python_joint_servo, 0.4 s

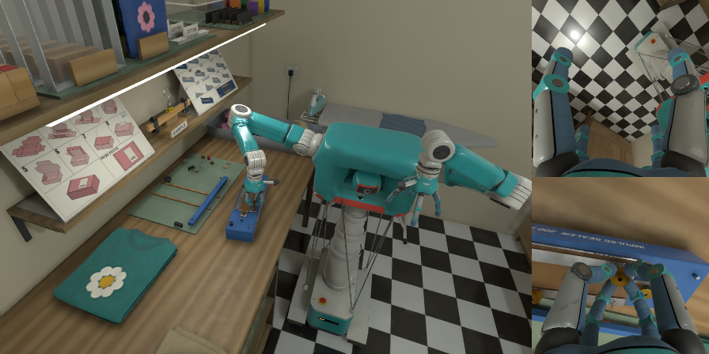R joints -27 103 29 132 -80 80 -114, 283 -423 921, 1 0 -100, 90 -43 1, 16, tips 0 -15 122, 15 0 122, 0 14 123, -15 0 122. L joints 106 47 -53 94 -66 115 -11, 399 131 1164, 1 0 -100, 0 -100 0, 126, tips 0 73 123, 73 0 123, 0 -73 123, -73 0 123. Torso joints 384. Base. Camera 1228 -87 1773, -78 -24 -58, -32 95 4
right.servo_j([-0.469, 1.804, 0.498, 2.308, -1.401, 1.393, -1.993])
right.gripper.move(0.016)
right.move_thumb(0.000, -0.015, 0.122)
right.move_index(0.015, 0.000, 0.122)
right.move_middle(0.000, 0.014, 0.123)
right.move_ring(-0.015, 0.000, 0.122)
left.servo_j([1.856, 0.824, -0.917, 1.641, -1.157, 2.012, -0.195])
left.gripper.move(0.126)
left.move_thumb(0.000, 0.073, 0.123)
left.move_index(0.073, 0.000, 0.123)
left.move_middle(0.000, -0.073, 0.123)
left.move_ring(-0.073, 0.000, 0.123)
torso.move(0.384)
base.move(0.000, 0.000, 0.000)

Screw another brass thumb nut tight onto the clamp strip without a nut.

right.servo_j([-0.489, 1.805, 0.504, 2.311, -1.419, 1.380, -1.991])
right.gripper.move(0.001)
right.move_thumb(0.000, 0.001, 0.113)
right.move_index(-0.008, -0.001, 0.109)
right.move_middle(0.000, -0.009, 0.108)
right.move_ring(0.007, -0.001, 0.109)
left.servo_j([1.857, 0.824, -0.917, 1.640, -1.156, 2.012, -0.194])
base.move(0.000, 0.000, 0.001)
